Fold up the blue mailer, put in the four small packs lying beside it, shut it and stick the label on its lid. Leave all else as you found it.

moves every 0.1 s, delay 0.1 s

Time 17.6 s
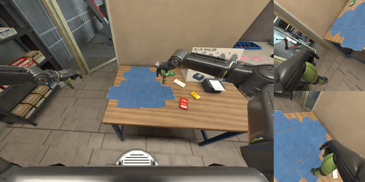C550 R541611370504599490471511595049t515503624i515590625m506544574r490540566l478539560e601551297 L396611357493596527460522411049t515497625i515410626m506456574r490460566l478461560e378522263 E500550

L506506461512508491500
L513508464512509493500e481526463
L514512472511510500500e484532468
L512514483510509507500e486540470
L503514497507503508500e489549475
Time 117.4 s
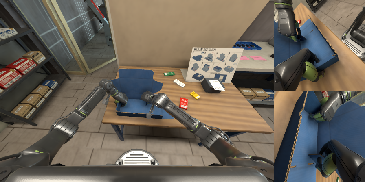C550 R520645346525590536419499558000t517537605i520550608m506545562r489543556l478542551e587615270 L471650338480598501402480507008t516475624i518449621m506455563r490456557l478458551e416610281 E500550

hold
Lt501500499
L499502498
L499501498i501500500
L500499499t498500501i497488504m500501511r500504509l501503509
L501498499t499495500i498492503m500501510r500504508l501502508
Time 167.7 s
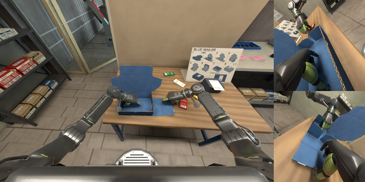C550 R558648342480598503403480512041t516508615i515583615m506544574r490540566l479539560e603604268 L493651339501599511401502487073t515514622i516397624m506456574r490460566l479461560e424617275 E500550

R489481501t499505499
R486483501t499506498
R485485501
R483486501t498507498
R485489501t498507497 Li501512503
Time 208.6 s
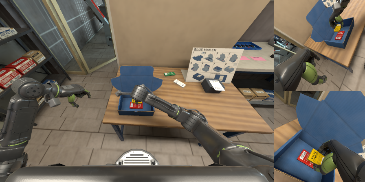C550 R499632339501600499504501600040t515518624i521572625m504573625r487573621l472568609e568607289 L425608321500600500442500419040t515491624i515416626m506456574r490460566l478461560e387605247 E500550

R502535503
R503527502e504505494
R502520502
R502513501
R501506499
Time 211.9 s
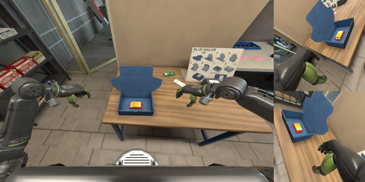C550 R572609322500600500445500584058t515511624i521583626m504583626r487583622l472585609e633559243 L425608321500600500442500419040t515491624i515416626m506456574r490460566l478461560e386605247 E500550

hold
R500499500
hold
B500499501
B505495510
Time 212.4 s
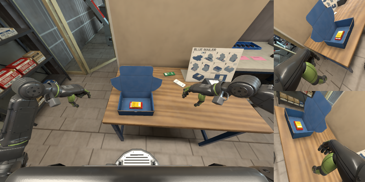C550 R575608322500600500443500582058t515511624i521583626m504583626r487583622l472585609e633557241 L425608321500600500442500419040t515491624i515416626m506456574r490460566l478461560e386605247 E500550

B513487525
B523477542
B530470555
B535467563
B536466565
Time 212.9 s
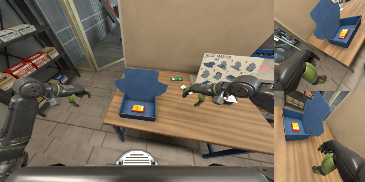C550 R575608322500600500444500583058t515511624i521583626m504583626r487583622l472585609e633557242 L425608322500600500442500419040t515491624i515416626m506456574r490460566l478461560e386605249 E500550

B533468561
B527473552
B519481537
B510490519
hold
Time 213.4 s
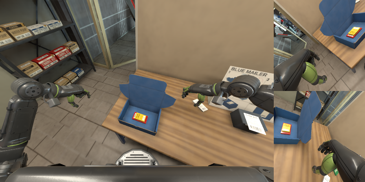C551 R574608321500600499443501582058t515511624i521583626m504583626r487583622l472585609e632557239 L424608320500600500442500419040t515491624i515416626m506456574r490460566l478461560e385605245 E500550

hold
hold
hold
hold
hold
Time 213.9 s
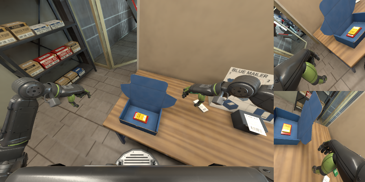C550 R575608322500600499444501583058t515511624i521583626m504583626r487583622l472585609e633557241 L425608321500600500442500419040t515491624i515416626m506456574r490460566l478461560e386605248 E500550

hold
hold
R502500501500501500500t500499500i500501500m500501500r500502500l500502500
R514505515500507500500
R527512531500513500500
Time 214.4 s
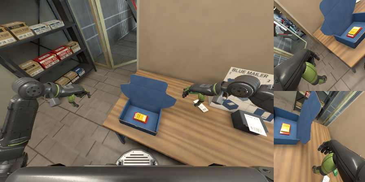C550 R577609325500600499447501585059t515510624i521584626m504584626r487584622l472587609e633559242 L425608321500600500442500419040t515491624i515416626m506456574r490460566l478461560e387605248 E500550

R534515538500516500500
R536515539501517499500
R535514539501517499500
R534514538501517499500
R534514538501517499500
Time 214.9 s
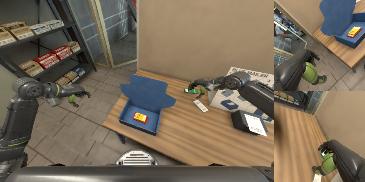C550 R596618346500600499475501597059t515510624i521584626m504584626r487585622l472587609e629571251 L425608321500600500442500419040t515491624i515416626m506456574r490460566l478461560e386605247 E500550

R535515538501517499500
R535514538501517499500
R535514538501517499500
R535514539501517499500
R532513537501516499500
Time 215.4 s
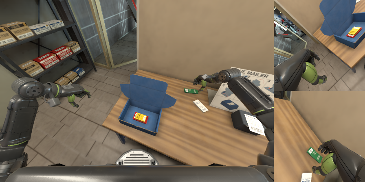C550 R615626367499600499507501600059t515510624i521584626m504584626r487585622l472587609e620581267 L425608321500600500442500419040t515491624i515416626m506456574r490460566l478461560e386605247 E500550

R519507522501510499500
R507501507
hold
R500497498
R499501499
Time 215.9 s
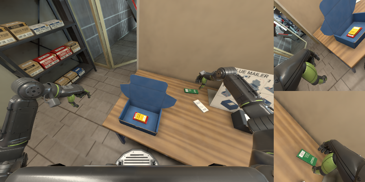C550 R620628373500600500516500599059t515510624i521584626m504584626r487585622l472587609e616582272 L425608321500600500442500419040t515491624i515416626m506456574r490460566l478461560e386605247 E500550

R499517504
R498534507500501500500
R498537507
R498531505
R499525503
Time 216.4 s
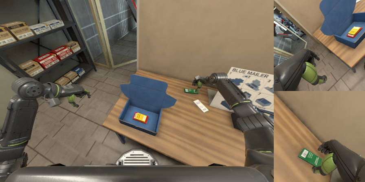C550 R620643376499600500517500599059t515510624i521584626m504584626r487585622l472587609e610588276 L425608321500600500442500419040t515491624i515416626m506456574r490460566l478461560e386605247 E500550

R500521502
R500518502
R500514501
R499508500
hold
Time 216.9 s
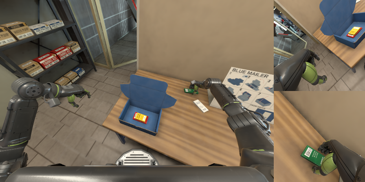C550 R620652377500600500516500599059t515510624i521584625m504583625r487585622l472587609e607591279 L425608321500600500442500419040t515491624i515416626m506456574r490460566l478461560e386605247 E500550

Rm500501500
R500501499m500501500
hold
Rt500506500i500494500m500495500r500494500l501494500
Rt500512500i500488500m500488500r500488500l501488500
Rt500512500r500488500
Rt500501500i500499500m501500500r500495500l500495500
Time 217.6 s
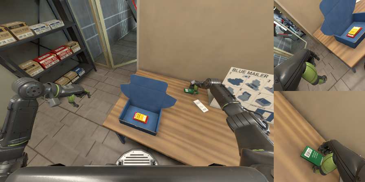C550 R620652378500600501517499599046t515516624i521578626m504576625r487577622l473578609e606591279 L425608321500600500442500419040t515491624i515416626m506456574r490460566l478461560e386605247 E500550

Rt501507499i500497499m500500499r500497500l500497500
Rt501515497i500495499m500497499
Rt502520496i499491499m500495499r501497499
Rr501496499
Rt501519496i499489498m500493499l500497500
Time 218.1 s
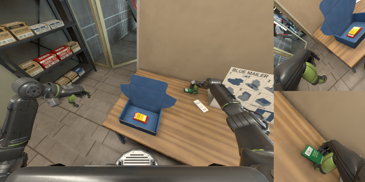C550 R620652378500600501517499599039t516520624i521575625m504575625r487574622l473574609e606591279 L425608321500600500442500419040t515491624i515416626m506456574r490460566l478461560e386605247 E500550

Rt500519496
hold
Ri500489498
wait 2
R500499498
R500489496
R499477495e512491493
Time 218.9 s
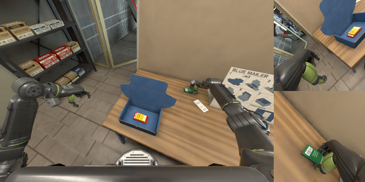C550 R620651377500600500517500599039t516520624i521574625m504574625r487573622l473571609e607590278 L425608321500600500442500419040t515491624i515416626m506456574r490460566l478461560e386605247 E500550

R497468493500501500500e516488490
R493468488
R486475479500502500500t499519495
R479482471500503500500
R472486462500504500500
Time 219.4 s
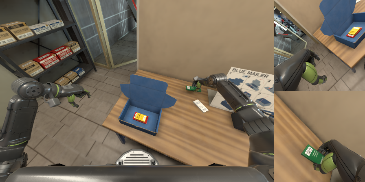C550 R614637368500600500520499598039t516520624i521574625m504574625r487573622l473571609e617586268 L425608321500600500442500419040t515491624i515416626m506456574r490460566l478461560e386605247 E500550

R468487456499505500500
R466487453499506500500
R465487453500506501500
R466488453500505501500
R466488454499505501500
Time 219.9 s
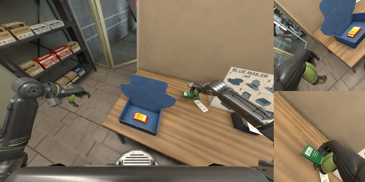C550 R596631344500600501529499596039t515520624i521574625m504574625r487573622l473571609e626580252 L425608321500600500442500419040t515491624i515416626m506456574r490460566l478461560e386605247 E500550

R466487454499505500500
R468488457499505500500
R480493473
R493497490t498519496m501494498
hold
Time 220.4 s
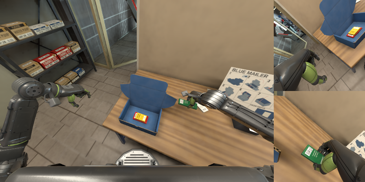C550 R584627328500600500536499593039t515520624i521574625m504574625r487573622l473571609e628578248 L425608321500600500442500419040t515491624i515416626m506456574r490460566l478461560e387605248 E500550

hold
hold
hold
B496498497
B486493489
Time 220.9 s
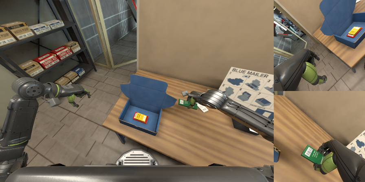C550 R584627327500600500536500593039t514520624i521573625m504574625r488574622l473571609e628578247 L425608321500600500442500419040t515491624i515416626m506456574r490460566l478461560e387605247 E500550

Rt501520496r500497500 B473485478
B461479468
B454476463
B454477464
B460480468
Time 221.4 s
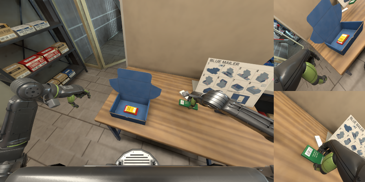C550 R584626327500600500536500593039t514520624i521574625m504574625r487574622l473571609e627577248 L424607321500600501442500419040t515491624i515416626m506456574r490460566l478461560e385605248 E500550

B471485477
B485492488
hold
hold
hold
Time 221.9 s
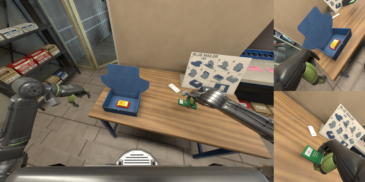C550 R584627328500600500535500594039t514520624i521574625m504574625r487574622l473571609e628578248 L424608322500600500442500419040t515491624i515416626m506456574r490460566l478461560e386605248 E500550

hold
hold
hold
hold
hold
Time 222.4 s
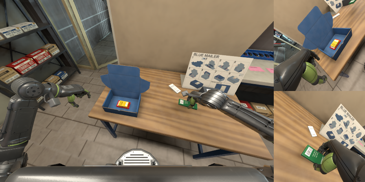C550 R584627328500600500535500593039t514520624i521574625m504574625r487574622l473571609e628578248 L425608321500600500442500419040t515491624i515416626m506456574r490460566l478461560e386605248 E500550

hold
R475495499500499500500 L478499486
R450491497500498500500 L457499472e494499463
R438489496500497500500 L447499465e499502461
R438489497t502520495i500491498r500496499 L450499468
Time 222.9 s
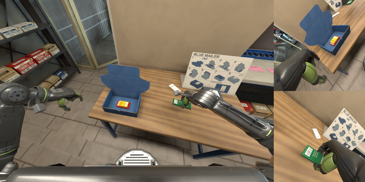C550 R567624327500600500533500594039t514520624i521574625m504574625r487574622l473571609e620589258 L410608312500600501442501419040t515491624i515416626m506456574r490460566l478461560e385605235 E500550

R439490498500498500500 L469499480
R441491498500497500500 L490500493499500501500
R443492499500497500500e452518540
R443493501500498500500e449512538
R442496503500498500500e453499540
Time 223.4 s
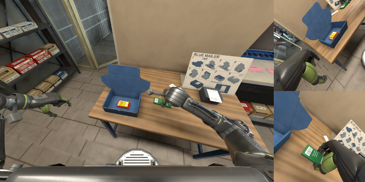C550 R538620327500600500530500595039t516520624i521574625m504574625r487573622l473571609e600601276 L402608307500600500442500418040t515491624i515416626m506456574r490460566l478461560e386605230 E500550

R443499505500497500500e459486540
R444501509e457487534
R444503512500498501500t499519496i500490498e451495524
R444505513500497501500e451495519
R444505513501497501500e456482522
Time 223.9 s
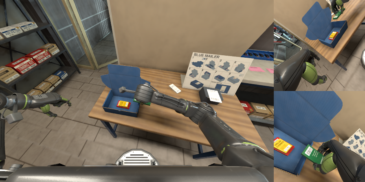C550 R507621332500600499526501597039t516520624i521574625m504574625r487573622l473571609e575598295 L403608307500600500442500418040t515491624i515416626m506456574r490460566l478461560e386605230 E500550

R444505514501498501500e458469525
R447507515501498501500e456474518 L501498499
R453511513500498501500e459486507
R463517510500498501500e467488504
R479527509e481488504
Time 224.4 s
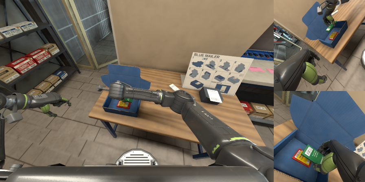C550 R478626339501600500522500598039t516520624i522574625m505574625r487573622l473571609e551588304 L403608307500600500442500418040t515491624i515416626m506456574r490460566l478461560e386605230 E500550

R493536507e492499500
R500534505
R502527502
R502520501
R502515500
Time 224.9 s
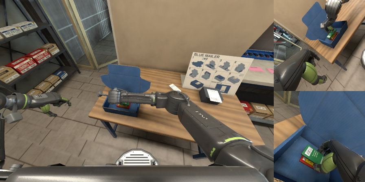C550 R474643343500600500521500598039t516520624i522574625m505574625r487573622l473571609e545589303 L403608307500600500442500419040t515491624i515416626m506456574r490460566l478461560e386605231 E500550

R501508500
hold
hold
hold
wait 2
L502498500
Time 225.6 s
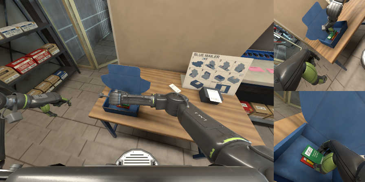C550 R474645343500600500521500598039t515520624i522574625m505574625r487573622l473571609e545589303 L403608307500600500442500418040t515491624i515416626m506456574r490460566l478461560e386605231 E500550

hold
L502499500
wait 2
R501500499t500515497i500493499m500496499r500498500
R501499499t500505500i500498500m500499500r500499500
Rt500499500i500501500m500501500r500501500l500501500
R501499499t500497500i500503500m500503500r500503500l500504500
R501493498t500496500i500505500m500505500r500505500l500506500
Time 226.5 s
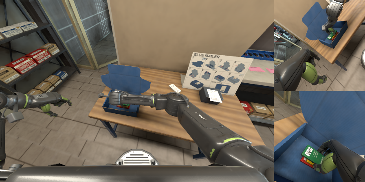C550 R474645343500600500521500598042t515518625i522575625m504575625r487574622l473571609e545589303 L403608307500600500442500418040t515491624i515416626m506456574r490460566l478461560e386605231 E500550

R501485497t500490500i500510500m500510500r500511500l500512500
R501474496t500492500i500508500m500508500e501488506
R500465494t500495500e500484508
R499459491l500504500e499476510
R498458486e498471511
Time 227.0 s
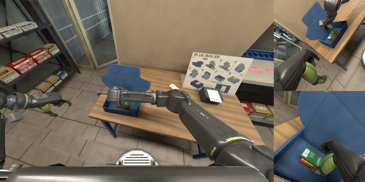C550 R474633341500600500521500598060t515509625i522584625m504584625r487585622l473584609e546582306 L403608307500600500442500418040t515491624i515416626m506456574r490460566l478461560e386605231 E500550

R496462477e495467511
R499471470500501500500i499500500e495470509
R523483476500505500500e513479507
R550493487500509500500e537481507
R564498494499511500500e549475506
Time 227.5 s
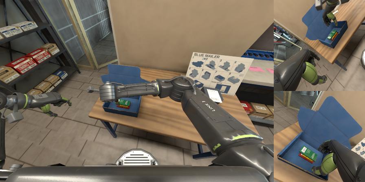C550 R480618330500600501525499597061t515509625i521585625m504584625r487585622l473587610e554568311 L403608307500600500442500418040t515491624i515416626m506456574r490460566l478461560e387605231 E500550

R567499495499512500500e549478501
R565499495499512500500e548474497
R564500495499512500500e548469494
R562500499499512499500e547481489
R560501505499511499500e549493484
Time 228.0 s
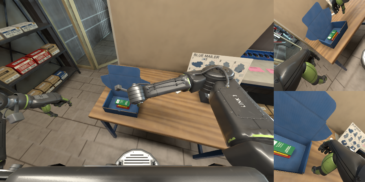C550 R513618328499600501545500589061t515509625i521585625m504584625r487585622l473587610e580555309 L403608307500600500442500418040t515491624i515416626m506456574r490460566l478461560e386605230 E500550

R557502515500511500500e544495482
R554506523500512500500
R549504533500512500500
R546506540500511500500
R546508543500511499500
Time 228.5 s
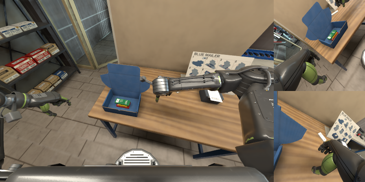C550 R541619340499600500563500577061t515509625i521585625m504584625r487585622l473587610e599554299 L403607307500600500442500419040t515491624i515416626m506456574r490460566l478461560e385604231 E500550

R546507544500512499500
R544506543501511500500
R544507543501511500500
R545507544501511500500
R544507544501511500500e488504508
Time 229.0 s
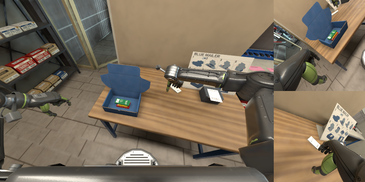C550 R563623362500600499577501564061t515509625i521585625m504584625r487585622l473587610e601556297 L403607307500600500442500418040t515491624i515416626m506456574r490460566l478461560e385604231 E500550

R543507544501511499500
R540506541502511499500
R525504525501507500500
R508500508501502500500
hold
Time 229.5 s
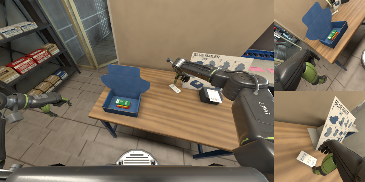C550 R584629383499600499588501548060t515509625i521585625m504584625r487585622l473587610e593561302 L403608307500600500442500418040t515491624i515416626m506456574r490460566l478461560e386605230 E500550

hold
R499518502
R499536505500499500500
R499539504500498500500
R500531503
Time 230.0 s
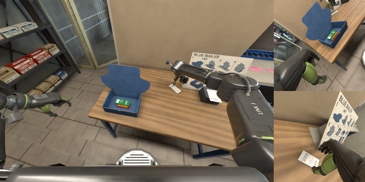C550 R584638385500600499587501549060t515509625i521585625m504584625r487585622l473587610e589568303 L403608307500600500442500418040t515491624i515416626m506456574r490460566l478461560e386605231 E500550

R501525502
R502521501
R502518500e489509501
R502515500e490507502
R501508500
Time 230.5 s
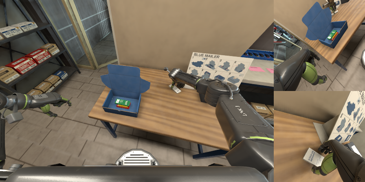C550 R584651386500600500587500550060t515509625i521585625m504584625r487585622l473587610e583574304 L403608307500600500442500418040t515491624i515416626m506456574r490460566l478461560e386605230 E500550

hold
hold
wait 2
Rt500512500i500488501m500488501r501488500l500489500
R500498498i500488500
Ri500488500m500488500r500488500l500491499
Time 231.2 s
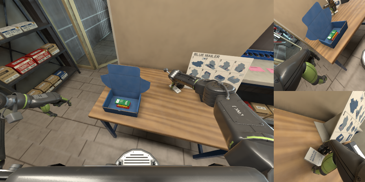C550 R584652386500600500587500550046t515516625i521577626m504576626r488577622l473577610e583574304 L403608307500600500442500418040t515491624i515416626m506456574r490460566l478461560e386605231 E500550

Rt500497500i500497500m500499500r500498500l500499499
R501499499t500507499i500497499m500498499r500499499l500496500
Rt501516497i500494498m500497498r500498499
Rt501523495i500491498m500495498
Rt501521496
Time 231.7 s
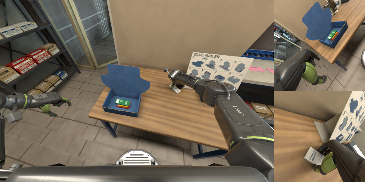C550 R584652386500600500587500550043t516517624i521575625m504575625r487575622l473572609e583574304 L403608307500600500442500418040t515491624i515416626m506456574r490460566l478461560e386605231 E500550

Rt500521496i500488498m500493499l500498500
R501496499t500520496
R499485498
R498473497
R494466494500499500500
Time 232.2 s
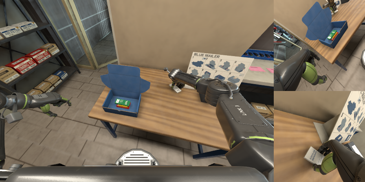C550 R584647385500600500587500550043t516517624i521575625m504575626r487575622l473570609e586571304 L403608307500600500442500418040t515491624i515416626m506456574r490460566l478461560e385605230 E500550

R489467488500497500500
R479473477500495500500
R470480467500493500500e521484491
R463483459500490500500e519485491
R460484455499489501500e515489492
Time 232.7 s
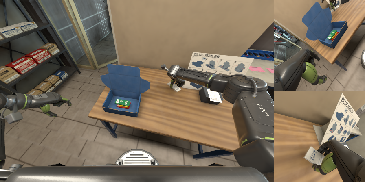C550 R571634372501600501580499559043t516517624i521575625m504575626r487575622l473570610e597562299 L403608307500600500442500419040t515491624i515416626m506456574r490460566l478461560e386605230 E500550

R459484454499489501500e511491494
R458484455499489500500e503492499
R458484454499489500500t499520496m500493498e498494502
R458483454499489501500e496495503
R458484454499489500500e492497506
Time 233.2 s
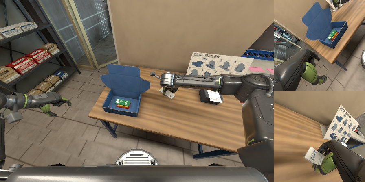C550 R548625348500600501567499574043t515517624i521575625m504575626r487575622l473570609e600557298 L403608307500600500442500418040t515491624i515416626m506456574r490460566l478461560e386605231 E500550

R457484456499489500500e483496511
R456487462499489500500e477499514
R453490469499489500500e469500517
R449494481499489501500e461502518
R446498492499489501500e456501518
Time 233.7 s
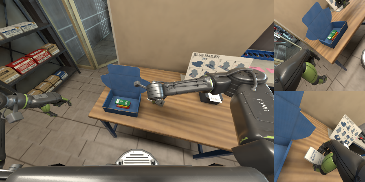C550 R523620330500600501550499586043t515517624i521574625m504575626r487575622l473570610e586558306 L403609307500600500442500419040t515491624i515416626m506456574r490460566l478461560e386605231 E500550

R444502503499489500500e452503516
R442505510500489500500e450504513
R441506515500489501500e450504509
R442507516500489501500e450506505
R443507515501490501500e451506502
